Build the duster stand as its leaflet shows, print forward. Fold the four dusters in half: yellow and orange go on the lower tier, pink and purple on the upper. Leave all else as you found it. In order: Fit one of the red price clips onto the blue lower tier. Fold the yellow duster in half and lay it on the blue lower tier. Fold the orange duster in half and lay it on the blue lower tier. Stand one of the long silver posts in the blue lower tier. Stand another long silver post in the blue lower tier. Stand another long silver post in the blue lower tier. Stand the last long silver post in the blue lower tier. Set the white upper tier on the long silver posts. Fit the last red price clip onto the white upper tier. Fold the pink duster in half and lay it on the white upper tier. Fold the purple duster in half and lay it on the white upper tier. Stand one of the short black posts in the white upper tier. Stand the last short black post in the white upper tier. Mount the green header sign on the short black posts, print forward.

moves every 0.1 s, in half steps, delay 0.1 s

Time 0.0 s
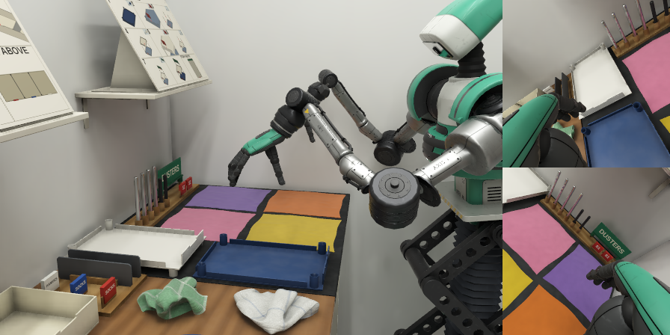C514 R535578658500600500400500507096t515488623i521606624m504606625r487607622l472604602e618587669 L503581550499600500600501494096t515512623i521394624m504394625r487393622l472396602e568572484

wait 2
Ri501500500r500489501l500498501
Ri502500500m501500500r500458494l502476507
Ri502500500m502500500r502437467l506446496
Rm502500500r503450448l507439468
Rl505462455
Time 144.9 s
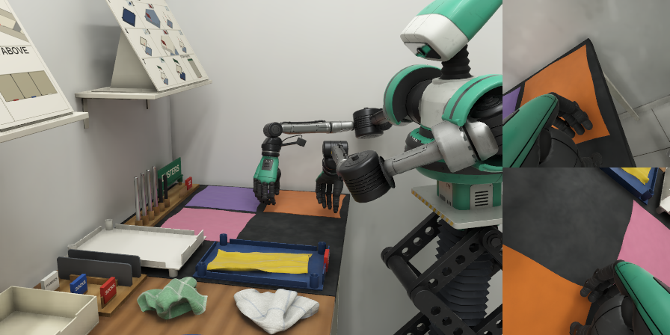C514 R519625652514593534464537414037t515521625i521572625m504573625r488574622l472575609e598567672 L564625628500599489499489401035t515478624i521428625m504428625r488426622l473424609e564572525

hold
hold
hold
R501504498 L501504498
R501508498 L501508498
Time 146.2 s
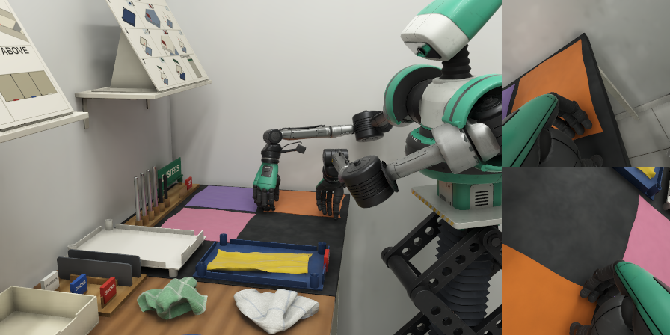C514 R518630652514593535464537414036t515521625i521570625m504572625r488574622l472575609e598569671 L564631627500600490499490400037t515480624i521427625m504428625r488426622l473424609e565575524

hold
R501506502501500498500i501505501
Rm499502501 Li501500501m499499501
Ri501506501m499503501
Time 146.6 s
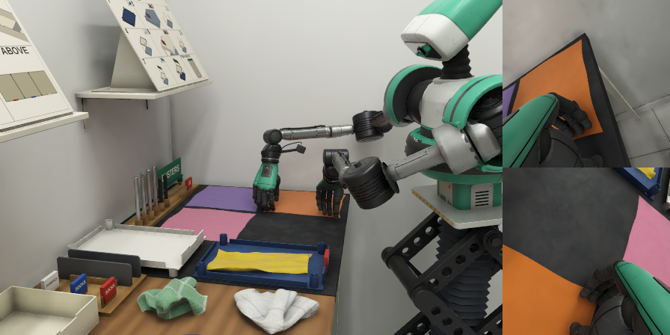C514 R518630652514593535464537414035t515521625i521570625m504572625r488574622l472575609e598569671 L564631627500600491499491400037t515480624i521427625m504427625r488426622l473424609e565576524

R500506500i501506501
R499506496i501507501 L500506494
R498506491 L497506489m500498500
R496506482i500508501 L495506480i501500500
R495504474i500509501m500504501 L493506473
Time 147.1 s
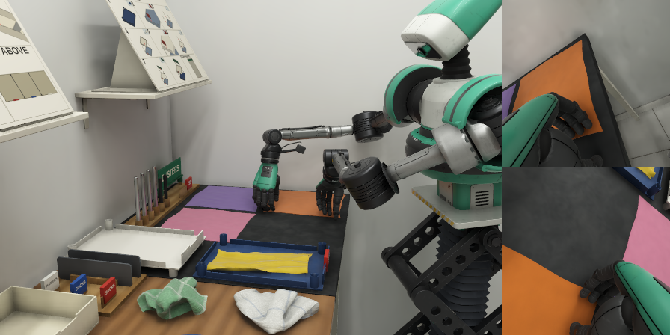C514 R518631651514593535464538415035t515521625i521570625m504571625r488574622l472575609e598570671 L564631627500600491499491400039t515480624i521426626m504426626r488426622l473424609e565576523

R490504466i500510501m500505501 L491508464m500501500
R490504460i501511501 L487508457i500507499
R488504453i501512501m500506502 L484508450i499509499
R485504448 L483508446i499510499
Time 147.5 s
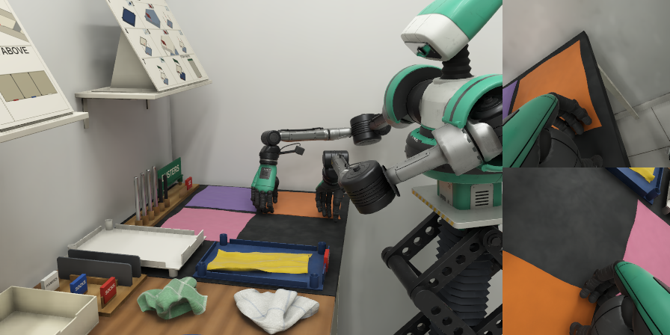C514 R517631646515593535464538415035t515521625i521570625m504572625r488574622l472575609e595572669 L563630622500600491499491400041t515480624i522420626m504426625r488426622l473424609e563577517

R484504444i501512501 L482508443i499511499
R486504444 L482506443i499511498
R486504444i500512501m500506501 L482506443i499511498
R485506446 L484506444
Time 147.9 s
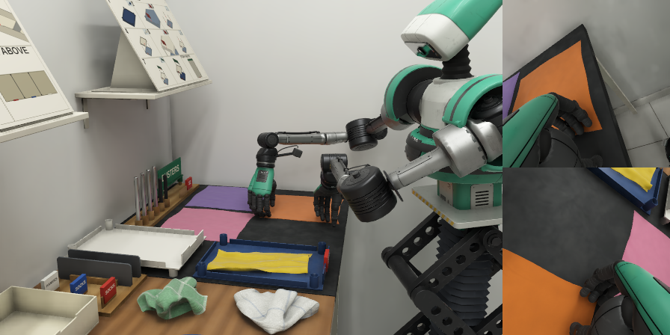C514 R514630636515593535464538415036t515521625i521572625m504572625r488574622l472575609e591576665 L560631611500600491499491400039t515480624i521425626m504427625r488426622l473424609e561578507

R485506446 L483504446
R486506444 L483504446496500499500i500496501m501502500
R486506444500500500500i501512501 L483504448i500494501
R485506446 L483504448
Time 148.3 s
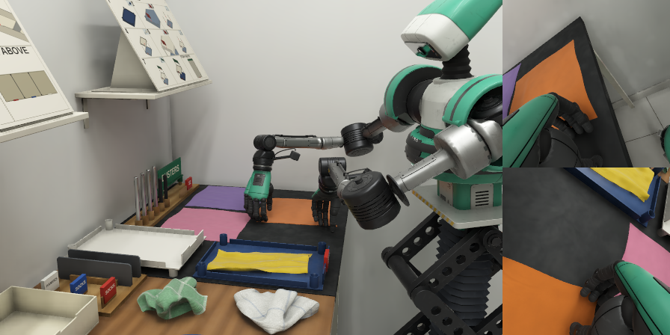C514 R511630626515593535464538415037t515521625i521572625m504573625r488574622l472575609e586579660 L557631601500600491499491400036t515480624i521433624m504425625r488426622l473424609e561578497

R486504451 L484504450
R489506456 L487504455m500502500e498490462
R491506463i501512501 L489504464i500499500
R492506467 L491504471m499503500
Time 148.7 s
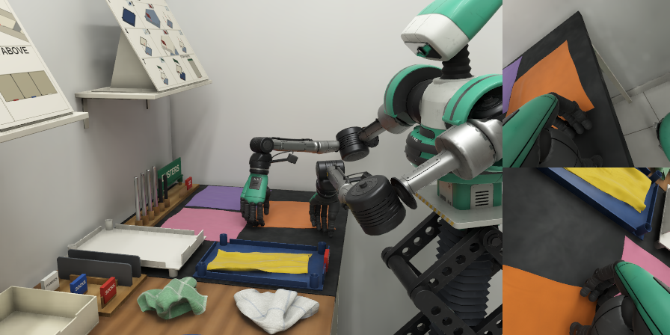C514 R508630616515593535464538415037t515521625i521573625m504574625r488574622l472575609e582581656 L555631592500600490499490400038t515480624i521428625m505426625r488426622l473424609e561577489

R494506476 L492504477
R495506480 L493504481m499500500
Li500503500m500499500
L496504493m500498500
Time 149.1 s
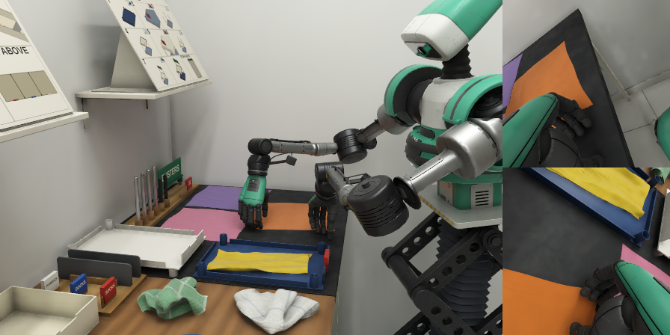C514 R507631612514593535464538415037t515521625i521573625m504574625r488574622l472575609e580582653 L554631587500600490499490400038t515480624i521424625m504429625r488426622l473424609e561576485

Li500504500
Rm501504502 Li500505500
R501504496
R502494501i501513502m500503502 L498494501i500506500
R502484507i500512501m500503501 L499482510
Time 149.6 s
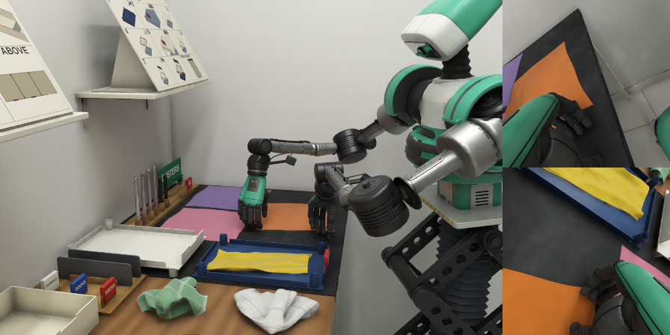C514 R507630611514593535464538415038t515521625i521574625m504574626r488574622l472575609e580583653 L553631587500600490499490401039t515480624i521426626m504427625r488426622l473424609e561576484

R504472518 L500468523i500502500
R505468526t500499500i500502500m500498499l500501500 L504462532i500498500
R505476535491494502500i500491500 L505472545502500501500i500497500
R506490539484488504500t500504499i500505499m500496498r500503500l500503500 L505488557504502499500i500497500l500499500
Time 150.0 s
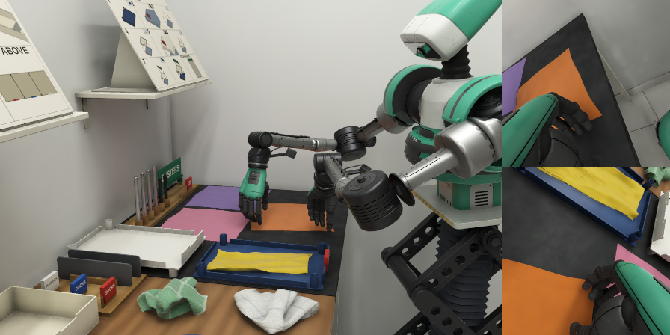C514 R508625615514593534465537414044t515520625i521584627m504576626r488574622l472576609e580581655 L553625592500599489499489401037t515480624i521429625m504427625r488426622l473424609e559574488

R507498543480484505500t501517496i499499499m500494498 L503498565506504500500
R507502545480484505500t500498500i500494499m500500499r500500499l500500499 L502498569508504500500t500501500m500499500r500499500
R505502545478486505500r500499500l500499500 L501500573508502500500i500499500
R504502540478486505500m500504501r500499500 L503500575508502500500i500499500l500499500
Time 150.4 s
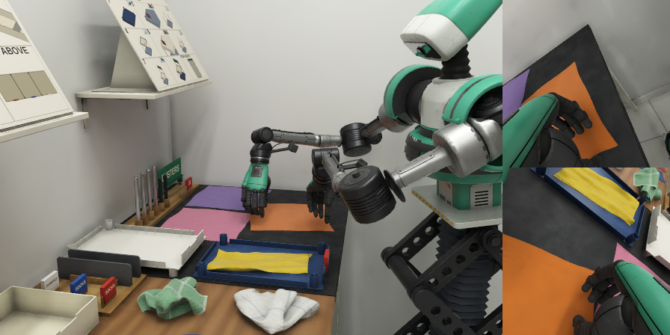C514 R508625624508597522473523407034t515526623i521578626m504572625r488576621l472577609e586579661 L554624605501600494496494400039t515480624i521426626m504426625r488425622l473424609e559575499

R504502540480484505500i500498500 L503500582508502500500
R502506540480484505500l500501500 L503500583508502500500t500501500i500499500m500499500e511492573
R501506535482486506500 L502502577508502502500
R501506529484488504500 L499502566506502502500
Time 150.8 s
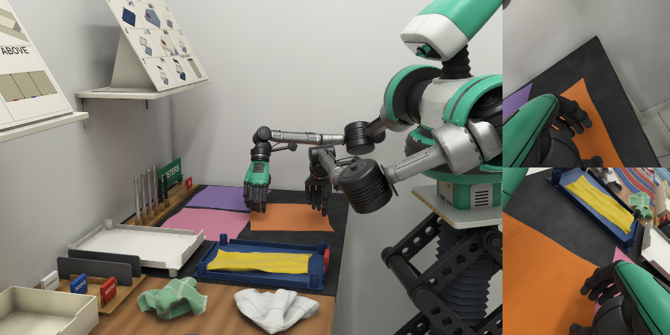C514 R509626631502600508483508402041t515519624i521575626m504575625r488575622l472577609e590578663 L554624622501600499495499400040t515481624i521425626m504425625r488425622l473423609e561575514

R501504521489492501500 L501502552504502501500
R500502515493494502500 L500500537504502501500
L501500519
L500500506
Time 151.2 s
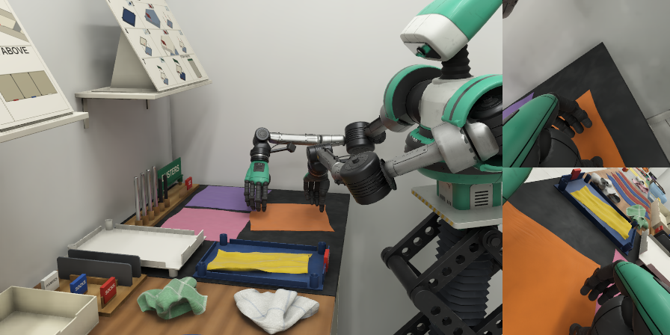C514 R509626635500600500488500401041t515519624i521575626m504575625r488575622l472578609e590578663 L554625633501600501493501400041t515481624i521425626m504425625r488425622l473423609e564573525

hold
hold
R499504498 L501502498
R497508497498498499500 L499508498
